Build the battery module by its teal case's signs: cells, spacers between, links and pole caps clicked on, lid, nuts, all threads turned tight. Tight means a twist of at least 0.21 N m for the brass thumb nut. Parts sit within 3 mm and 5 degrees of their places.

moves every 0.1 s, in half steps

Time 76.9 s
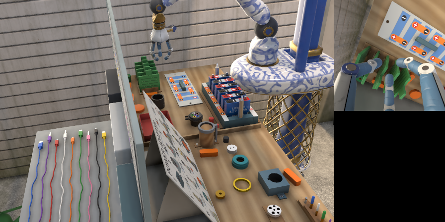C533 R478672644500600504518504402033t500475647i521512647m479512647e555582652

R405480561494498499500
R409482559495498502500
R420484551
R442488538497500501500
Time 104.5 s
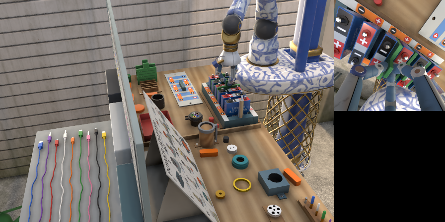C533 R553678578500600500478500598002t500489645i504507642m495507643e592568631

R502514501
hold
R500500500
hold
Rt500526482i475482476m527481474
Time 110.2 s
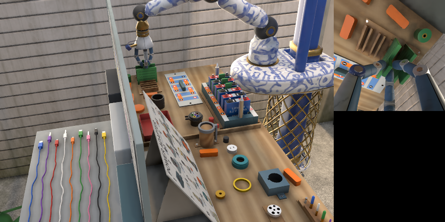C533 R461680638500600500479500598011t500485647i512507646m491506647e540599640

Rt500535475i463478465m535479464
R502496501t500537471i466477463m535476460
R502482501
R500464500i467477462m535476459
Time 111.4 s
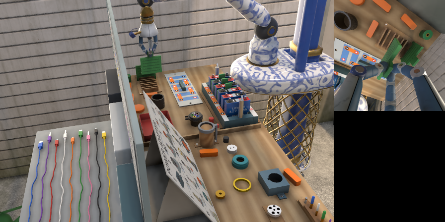C533 R470661625500600500479500598002t500489645i505506643m495506644e550589636

R582472403
R587472406
R590474409
R594476414
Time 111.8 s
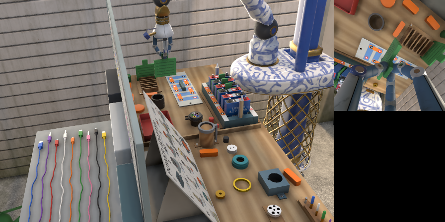C533 R488655605499600500479500598002t500489645i505506643m495506644e564579630

R597476417
R601476422
R604478425
R606480431
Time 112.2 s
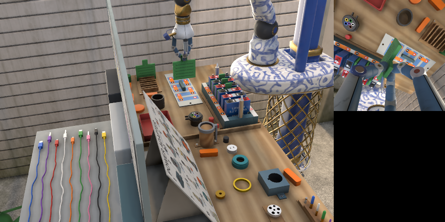C533 R510651588499600500479500598002t500489645i505506643m495506644e578573629

R611482434
R614484440498500499500
R616490445
R618494451
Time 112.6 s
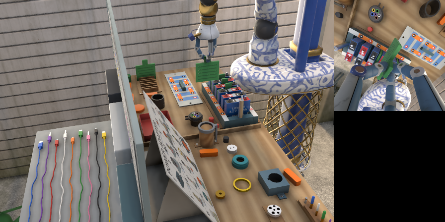C533 R533648575499600500479500598002t500489645i505506643m495506644e590569632

R613504455
R599516466
R567526479
R538528488
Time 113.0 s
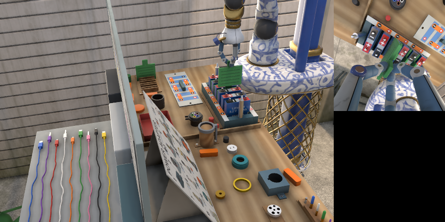C533 R554651568499600500479500598002t500489645i505506643m495506644e596567634

R513518496
R504506500
R500500500
hold
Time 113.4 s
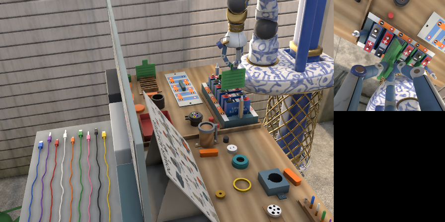C533 R556653567499600499479500598002t500489645i505506643m495506644e596567634

hold
hold
R499512497502500501500
R500528496503498504500
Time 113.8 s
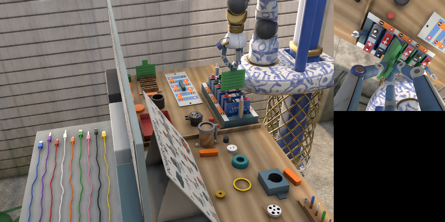C533 R556655567499600500479499598002t500489645i505506643m495506644e596567633

R500542496
R500546500
R499548502
R500546500
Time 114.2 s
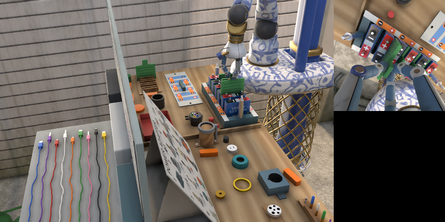C533 R555665566498600501478499598002t500489645i505506643m495506644e594568630

R500538500
R500534500
R500530500
R501530503
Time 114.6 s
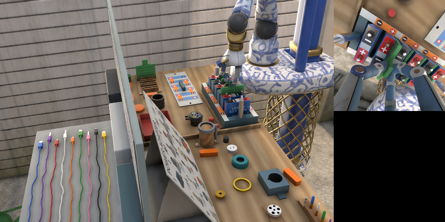C533 R555672566498600501478499598002t500489645i505506643m495506644e593570627

R501530503
R500528500
R500528500
R500526500
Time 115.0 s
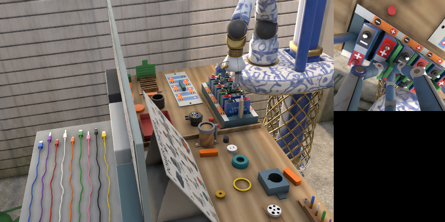C533 R555679567498600501479499598002t500489645i505507643m495506644e591571624

R500516500
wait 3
R500500500t500519489i480486484m521486483
R500502500t500501500i499500500m501500500
R500500500t500499500i501500500m499500500
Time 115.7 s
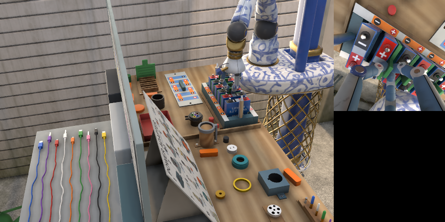C533 R555680566498600501478499598003t500488646i505507644m494507645e591571623

Rt500498500i501500500m499500500
R500498500t500498499i501500499m499500499
R500492500t500498499i502500499m498500499
R500478500t500494500i507502501m493503500
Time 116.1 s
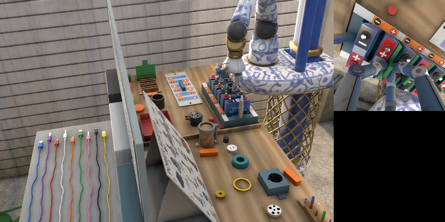C533 R555679566498600501478499598009t500485646i507508643m492508645e591571623

R496464503t500495501i505501502m494501501
R484458514t500491501i510503503m489504502
R465458529i509503502m491503502
R440466550i508503501
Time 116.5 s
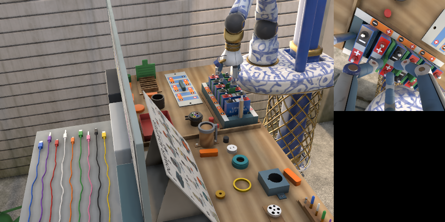C533 R552671569498600500478499598026t500477646i516511646m483511646e592569628

R418474568m496501500
R408482578i503501500
R404488581
R403494583
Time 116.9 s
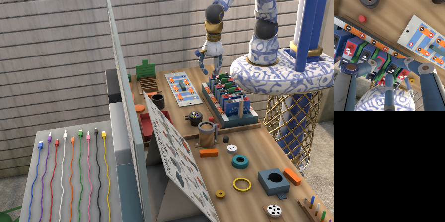C533 R534667585498600500478500598033t500475646i521512646m479512646e588569633

R403496583500502500500
R404498581
R404498581
R405500579502500501500
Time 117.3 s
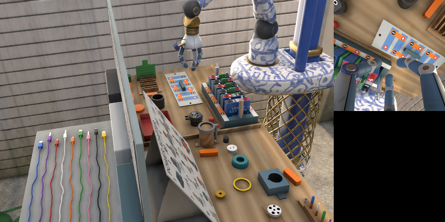C533 R513666602499600500479500598033t500475646i521513646m479512646e580571634

R404502581
R406502582
R406502582500500500500
R404502581
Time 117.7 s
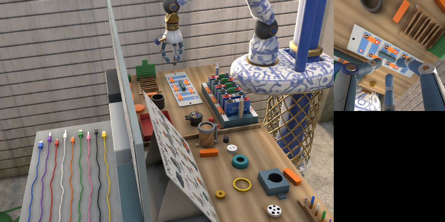C533 R493667619500600500479500598033t500475646i521513646m479512646e567576636

R404502581
R404502581500502500500
R406502582
R411502576
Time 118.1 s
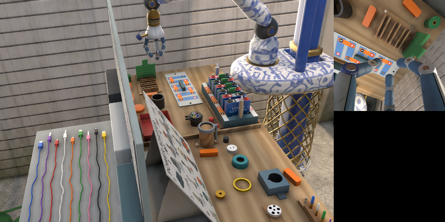C533 R473667636501600500480500598033t500475646i521513646m479512646e551587640

R421502565
R441502548
R460502533
R482498518
